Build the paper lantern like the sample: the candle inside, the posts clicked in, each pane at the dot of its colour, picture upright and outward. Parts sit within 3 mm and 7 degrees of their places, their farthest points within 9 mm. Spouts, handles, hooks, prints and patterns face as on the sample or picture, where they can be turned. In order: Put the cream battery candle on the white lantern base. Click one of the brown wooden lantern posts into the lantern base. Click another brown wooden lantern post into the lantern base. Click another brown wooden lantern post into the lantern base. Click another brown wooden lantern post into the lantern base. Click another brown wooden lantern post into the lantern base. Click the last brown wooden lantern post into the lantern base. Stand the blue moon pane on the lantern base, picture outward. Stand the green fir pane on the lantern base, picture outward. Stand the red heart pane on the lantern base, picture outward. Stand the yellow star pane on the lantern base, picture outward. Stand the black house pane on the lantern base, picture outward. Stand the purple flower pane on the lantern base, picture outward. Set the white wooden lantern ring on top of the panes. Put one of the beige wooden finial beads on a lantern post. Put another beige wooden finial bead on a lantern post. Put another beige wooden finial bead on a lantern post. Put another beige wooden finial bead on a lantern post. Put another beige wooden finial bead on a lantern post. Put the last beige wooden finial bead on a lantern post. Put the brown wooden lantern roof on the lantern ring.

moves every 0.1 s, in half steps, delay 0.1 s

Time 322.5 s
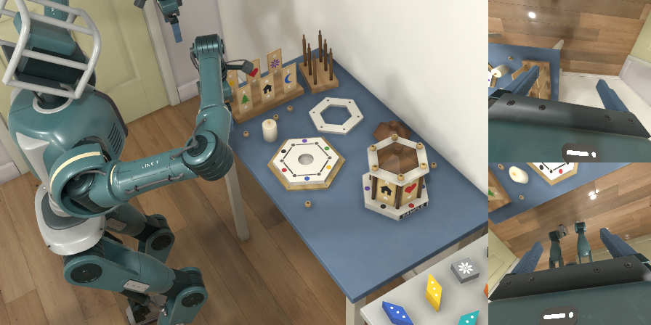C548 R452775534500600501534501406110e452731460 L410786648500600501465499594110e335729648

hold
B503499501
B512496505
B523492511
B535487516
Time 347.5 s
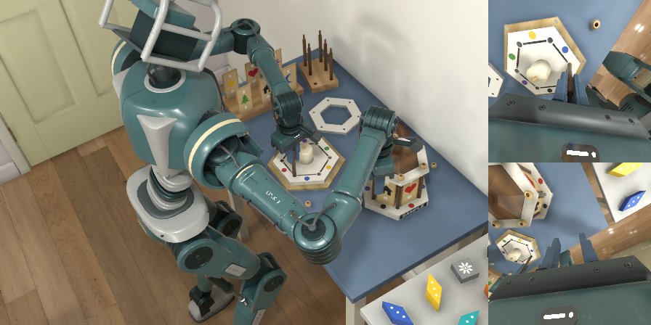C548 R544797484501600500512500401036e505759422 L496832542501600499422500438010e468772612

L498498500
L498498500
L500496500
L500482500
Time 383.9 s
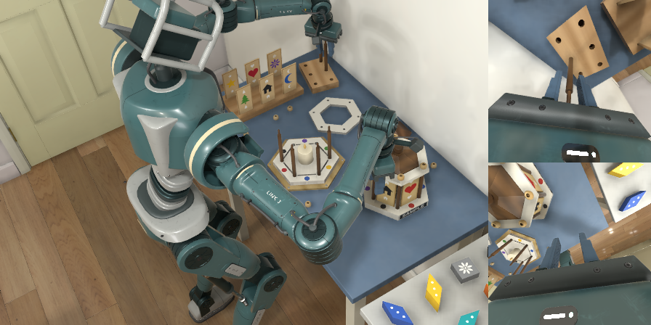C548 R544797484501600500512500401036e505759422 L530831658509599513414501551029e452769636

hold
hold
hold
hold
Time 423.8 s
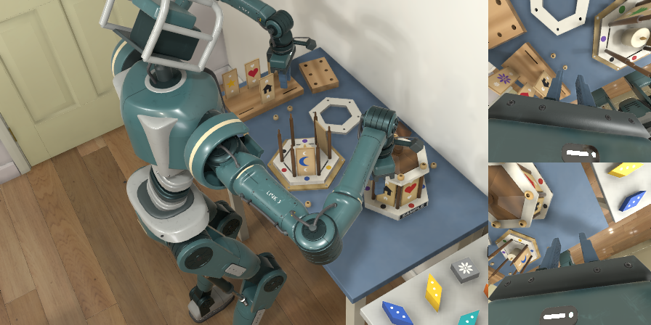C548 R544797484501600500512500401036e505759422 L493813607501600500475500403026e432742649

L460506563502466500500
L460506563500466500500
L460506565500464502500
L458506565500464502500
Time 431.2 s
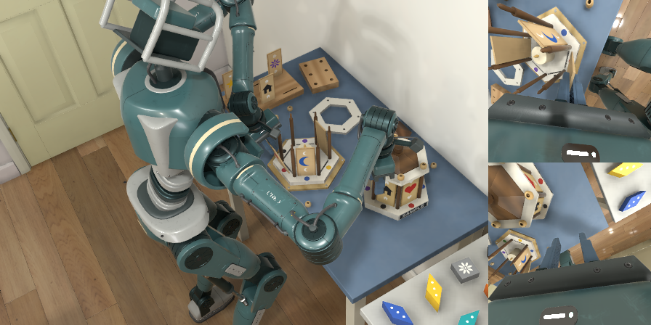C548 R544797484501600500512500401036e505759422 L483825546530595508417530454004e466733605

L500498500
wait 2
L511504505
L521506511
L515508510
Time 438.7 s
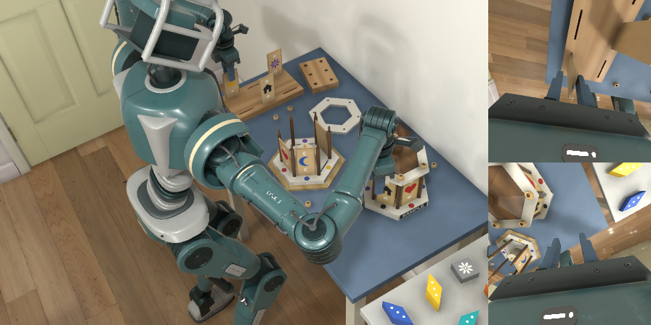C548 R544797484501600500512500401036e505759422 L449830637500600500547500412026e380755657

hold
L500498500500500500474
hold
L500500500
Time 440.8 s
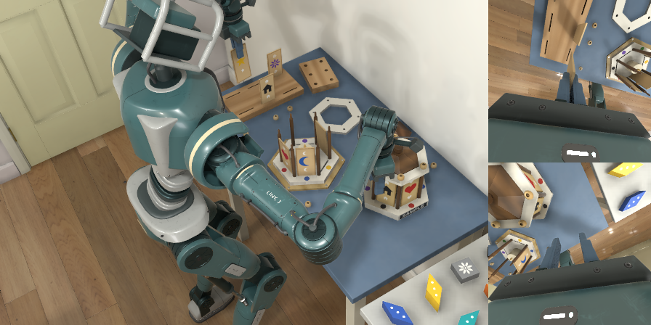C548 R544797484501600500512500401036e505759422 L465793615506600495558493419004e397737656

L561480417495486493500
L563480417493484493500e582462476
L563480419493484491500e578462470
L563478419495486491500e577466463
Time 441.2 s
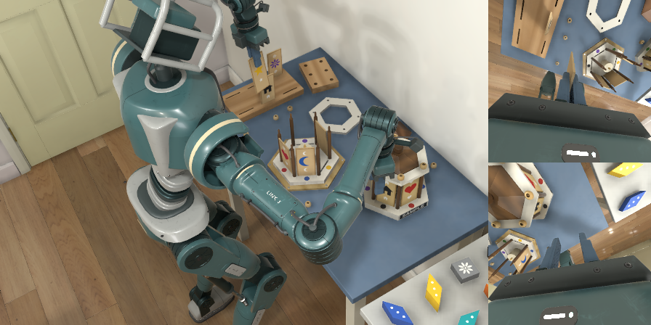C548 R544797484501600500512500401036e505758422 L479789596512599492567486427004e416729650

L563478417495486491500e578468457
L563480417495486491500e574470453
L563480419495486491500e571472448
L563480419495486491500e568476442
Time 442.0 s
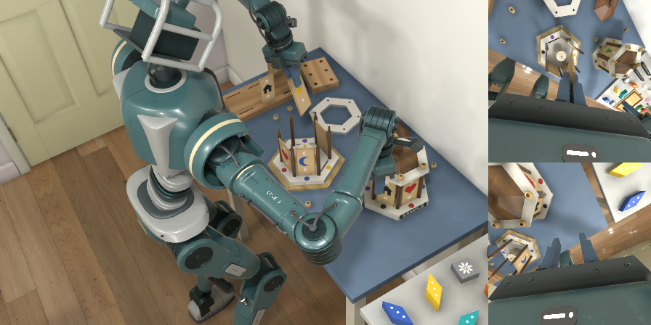C548 R544797484501600500512500401036e505758422 L506780560525596489578473444004e446718625

L541536447497490494500
L529564465499494496500
L514586484
L505598495500498498500
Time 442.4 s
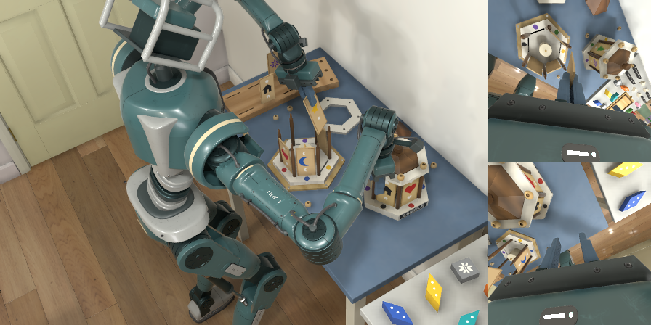C548 R544797484501600500512500401036e505758422 L512790551529595490580470448004e453720618

L500604498
L500602500
L500594502
L500582500
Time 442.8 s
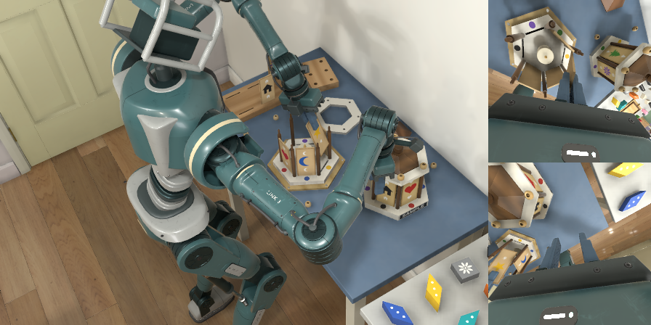C548 R544797484501600500512500401036e505759422 L512815551529595490580470449004e461731615

L500560500
L500538500e509514493
L500518502e505504495
Le500500498
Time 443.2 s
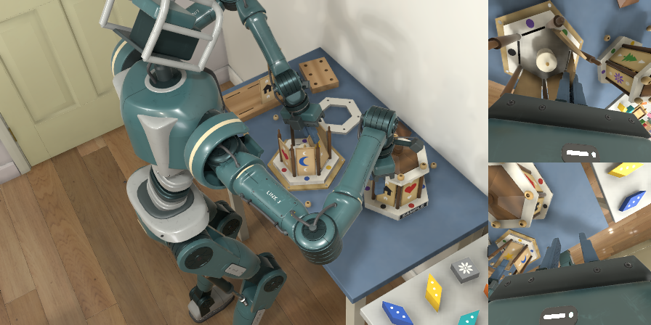C548 R544797484501600500512500401036e505758422 L513825551529595490580470449004e464735613

hold
hold
hold
L500500500
L500502500
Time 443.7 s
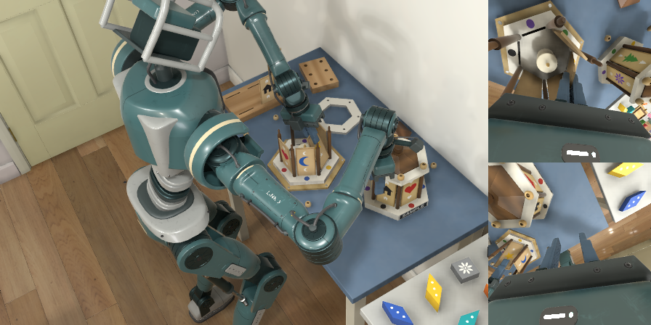C548 R544797484501600500512500401036e505759422 L512825551529595490580470449004e464735613

L498504498498502502500
L498506498
L500508500
L500510500
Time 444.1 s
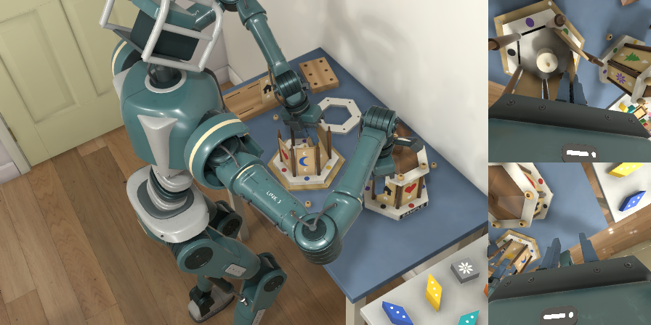C548 R544797484501600500512500401036e505759422 L512826551528595489580470448004e464736613

L500508500
L498504502
L494502503
L494500503503500504500
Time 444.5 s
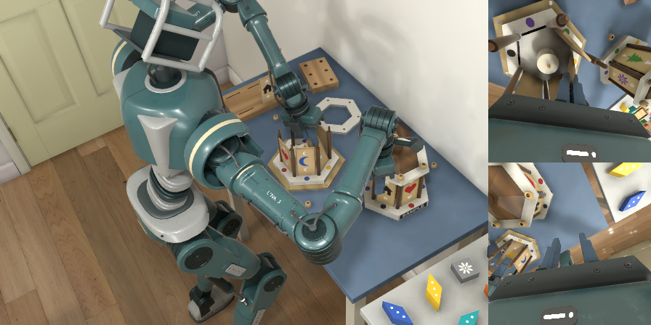C548 R544797484501600500512500401036e505759422 L512827551528595489580470448004e464736614

L500500498505500509500
L509500493506500513500
L515500492506500519500
L521500495505500525500
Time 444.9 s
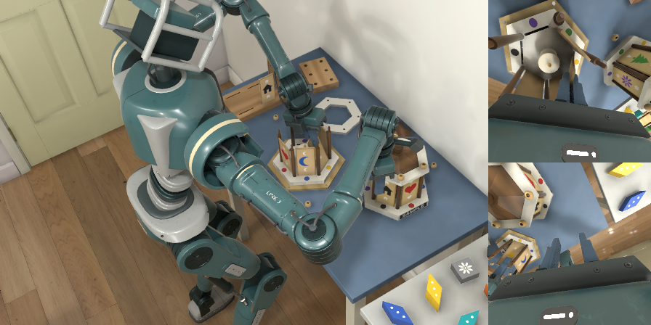C548 R544797484501600500512500401036e505759422 L513827550519598493583480447004e466739610

L525502493507500527500
L523504491507500521500
L517508492506500515500
L509510495505500509500
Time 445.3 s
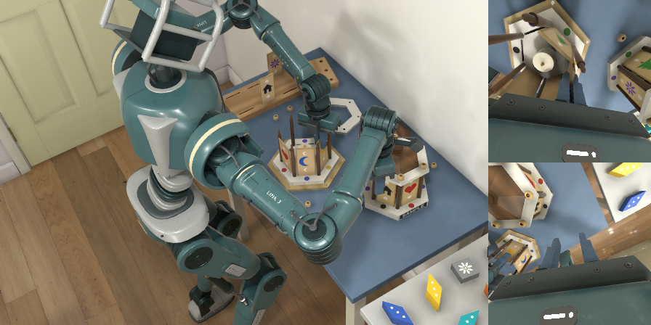C548 R544797484501600500512500401036e505759422 L518828549502600498585497447004e471745602

L504510499
L502508500
hold
hold
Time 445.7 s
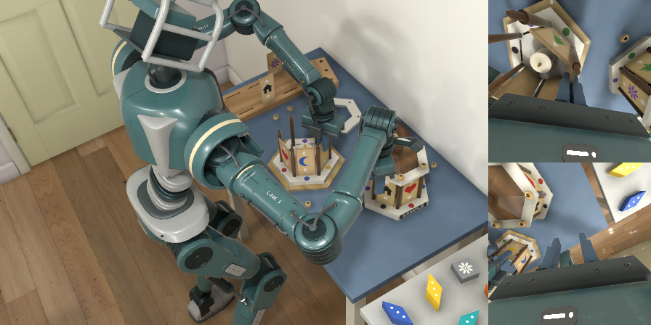C548 R544797484501600500512500401036e505759422 L518830549501600499585499447004e472747601

L500500500500500500522
hold
hold
hold
hold
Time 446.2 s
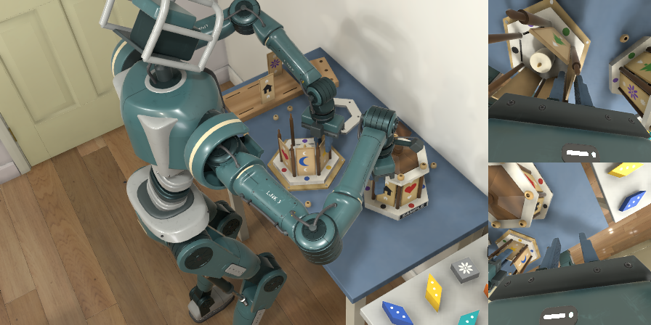C548 R544797484501600500512500401036e505759422 L518830549501600499585499447024e472747601

hold
L500498500
L500484500
L500464500
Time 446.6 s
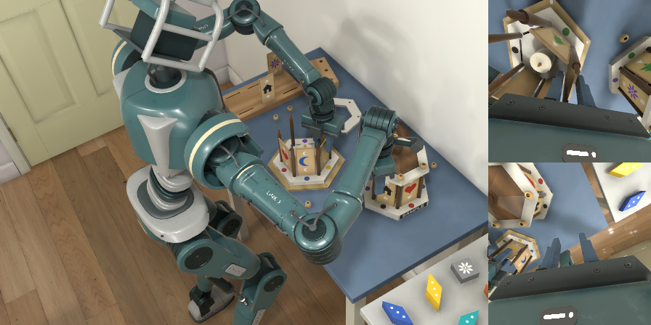C548 R544797484501600500512500401036e505759422 L518828549501600499585499447026e471746601

L498440502
L497424506
L492420517500504500500
L482428534500506500500
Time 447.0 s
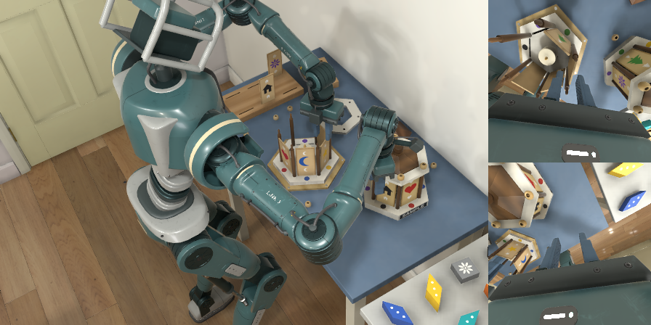C548 R544797484501600500512500401036e505759422 L517813550501600499584499446026e468738604

L471452557500510500500
L463480574500514502500
L457500585500518502500
L453512589502518500500
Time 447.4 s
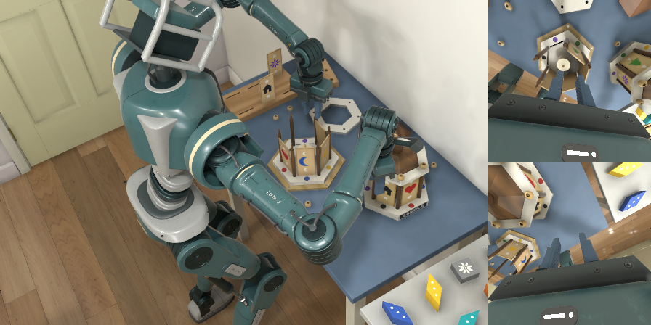C548 R544797484501600500512500401036e505759422 L510807566501600499578499438026e460733619

L452518591502518500500
L452518593500518500500e441500571
L452516593500518500500
L452514591502518500500
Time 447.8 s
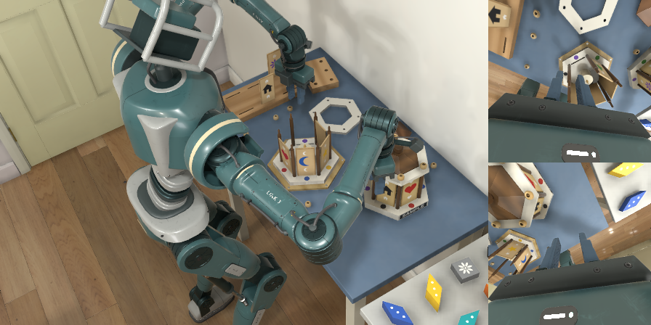C548 R544797484501600500512500401036e505759422 L501810584501600499570499429026e450733632

L452516593502516502500
L454516593500516502500
L454518591500518500500
L452516591502518500500
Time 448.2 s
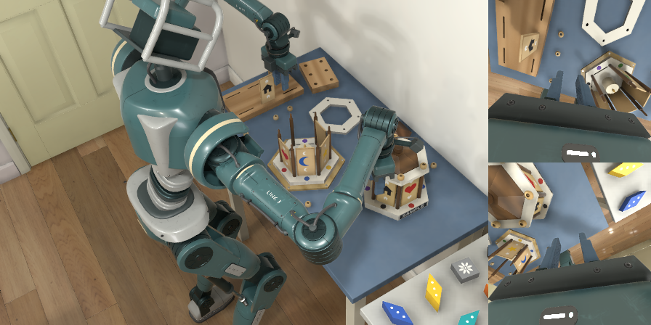C548 R544797484501600500512500401036e505759422 L489814607501600500559499419026e430737648

L455514583502516500500e430512531
L463514574500514500500e436510524
L473510555500510500500
L481506536502508500500
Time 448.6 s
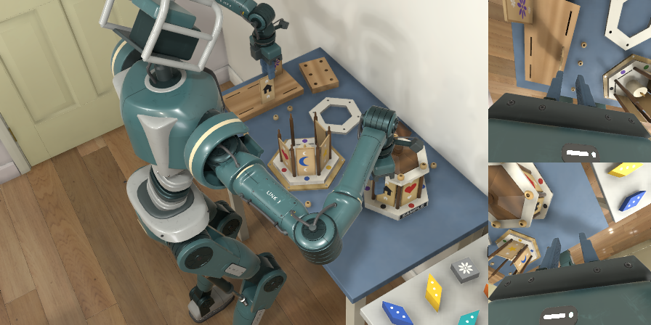C548 R544797484501600500512500401036e505759422 L482817622501600500550499414026e418739653

L492502517
hold
hold
L500500500
L500502502
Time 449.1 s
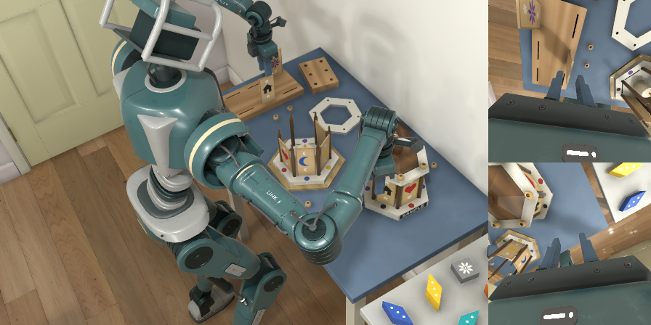C548 R544797484501600500512500401036e505758422 L480817625501600501548500412026e414740655

L498512504
L495526505498500502500
L495542505
L500550502
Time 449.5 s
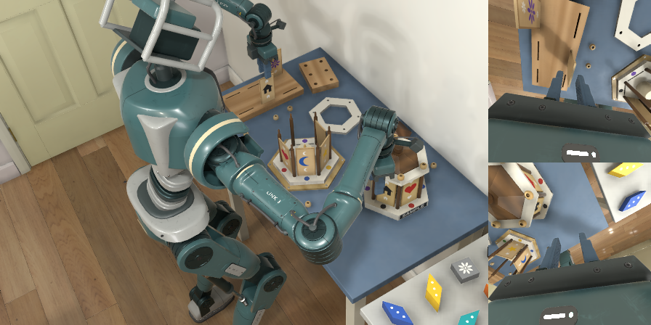C548 R544797484501600500512500401036e505758422 L479823626500600500548500412026e415743655

L500544500
L500532500
L500516500
L500504500
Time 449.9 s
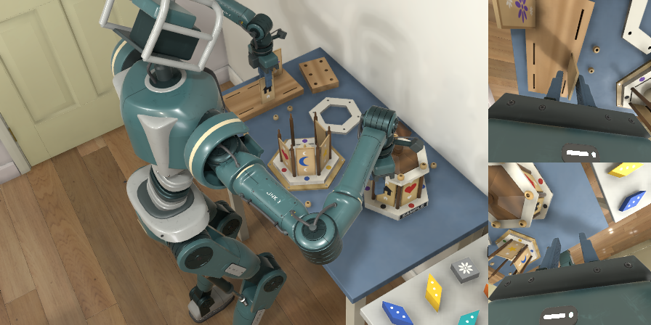C548 R544797484501600500512500401036e505758422 L479830626500600500548500412026e417746656

hold
L500500500500500498474
L500500500
L500500500500500500500
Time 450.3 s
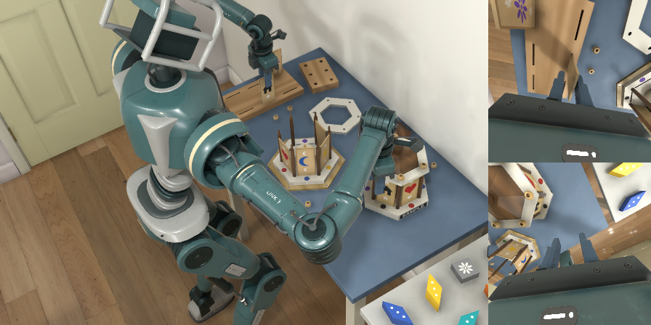C548 R544797484501600500512500401036e505758422 L479830626501600500548500412011e416746656

hold
hold
hold
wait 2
L500484500
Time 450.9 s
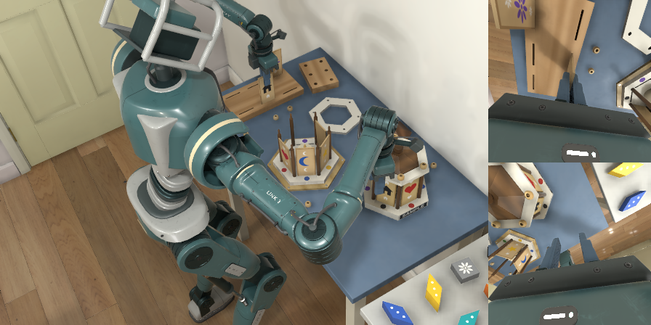C548 R544797484501600500512500401036e505758422 L479830626501600500548500412004e416746656

L500466500
L500452498500502500500
L499450496500506500500e491472495
L501464490502514500500e501476494
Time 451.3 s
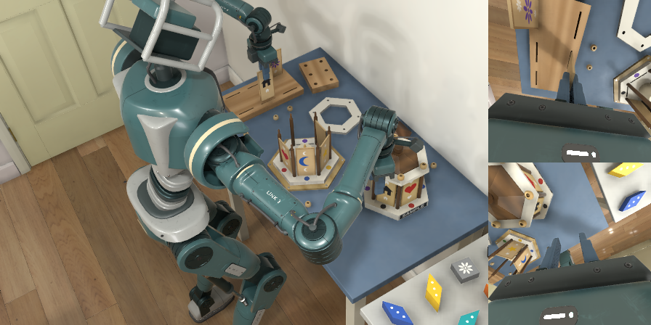C548 R544797484501600500512500401036e505759422 L479821626501600500546500411004e414742655

L502482486504520502500
L502494482504528502500
L503500478504532500500
L501500476504534500500
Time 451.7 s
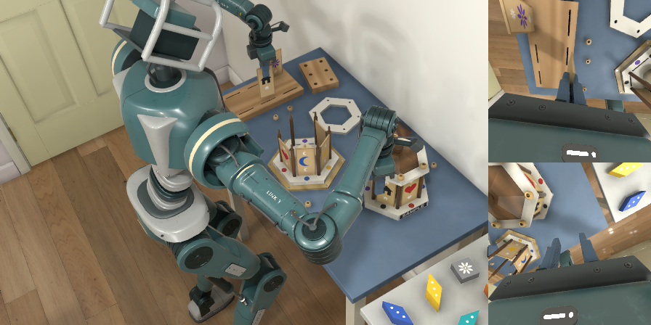C548 R544797484501600500512500401036e505758422 L480819622500600503528503404004e417740654

L501500476504536500500
L503500476502536498500
L503500476502536498500
L503502476504536499500
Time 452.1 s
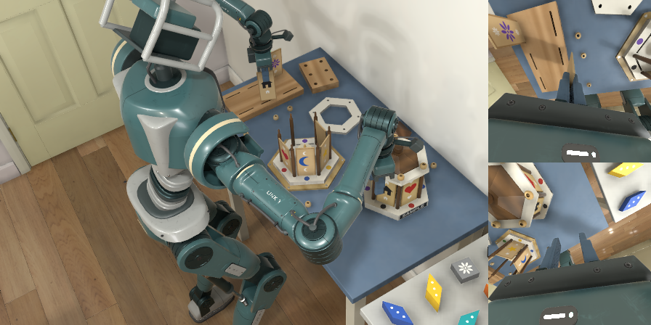C548 R544797484501600500512500401036e505758422 L480818616502600506500506400004e420739653

L503502476504536499500
L503500476504536499500e517490490
L501500476504534499500
L503500476504534499500
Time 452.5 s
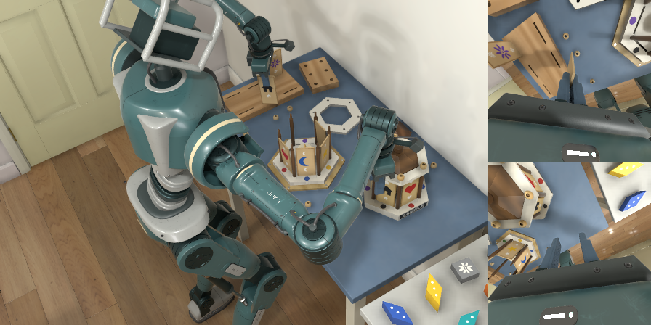C548 R544797484501600500512500401036e505759422 L480819611505600508474510404004e424738651

L505500476502536498500
L503500476502536498500
L503500474502536498500
L503500474502534496500
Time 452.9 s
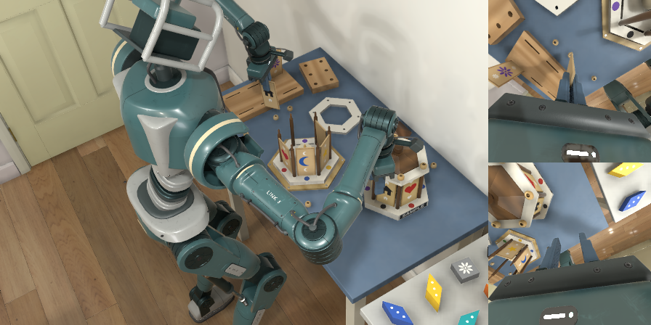C548 R544797484501600500512500401036e505759422 L481819606508599509451512413004e426738650

L503500476502534496500
L503500476502536496500
L503500474502536496500e513492492
L503500474502534496500
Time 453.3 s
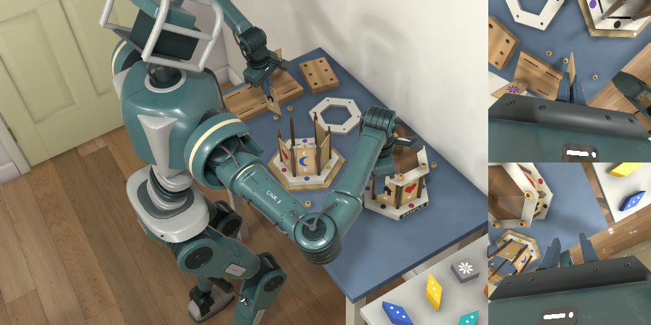C548 R544797484501600500512500401036e505758422 L482819600514599508428516432004e429737649

L503500474502536496500
L503500474500536496500
L503500474500536496500
L503500474500534496500
